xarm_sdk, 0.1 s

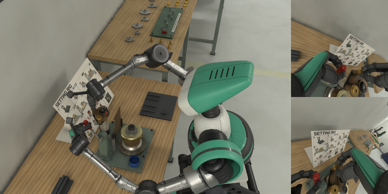R 584 -115 314, 1 0 -100, 26 -97 1, 14, tips 15 33 123, 24 61 125, 6 62 125, -10 42 59, -22 41 53. L 610 -48 262, -40 -87 -29, -83 21 51, 16, tips 15 -31 124, 24 -62 125, 6 -62 125, -10 -43 56, -22 -42 51. Base. Camera 337 922 1321, 0 -74 -67, -100 -1 1
right.set_servo_cartesian([583.6, -114.6, 314.4, 179.7, -0.3, 15.1])
right.set_gripper_position(121)
right.move_thumb(14.7, 33.2, 123.3)
right.move_index(23.7, 61.3, 125.0)
right.move_middle(6.4, 62.4, 124.6)
right.move_ring(-10.0, 41.9, 59.5)
right.move_little(-21.5, 40.7, 53.4)
left.set_servo_cartesian([610.2, -47.9, 262.1, 119.9, -54.1, -49.8])
left.set_gripper_position(141)
left.move_thumb(14.8, -31.4, 123.7)
left.move_index(23.6, -62.1, 124.9)
left.move_middle(6.0, -62.5, 124.6)
left.move_ring(-10.0, -42.6, 56.1)
left.move_little(-22.0, -42.0, 51.0)
base.move(0.0, 0.0, 0.0)

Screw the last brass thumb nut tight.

right.set_servo_cartesian([584.1, -114.5, 310.0, 179.7, -0.1, 15.1])
right.set_gripper_position(227)
right.move_thumb(14.7, 25.2, 124.3)
right.move_index(23.7, 68.3, 125.0)
right.move_middle(6.4, 68.4, 124.7)
right.move_ring(-10.0, 39.9, 65.5)
right.move_little(-20.5, 37.7, 57.4)
left.set_servo_cartesian([611.3, -48.0, 261.3, 119.9, -54.0, -49.7])
left.set_gripper_position(12)
left.move_thumb(16.8, -54.2, 115.0)
left.move_index(21.8, -51.0, 120.9)
left.move_middle(5.4, -55.0, 121.6)
left.move_ring(-10.4, -42.0, 56.5)
left.move_little(-21.6, -42.1, 51.1)
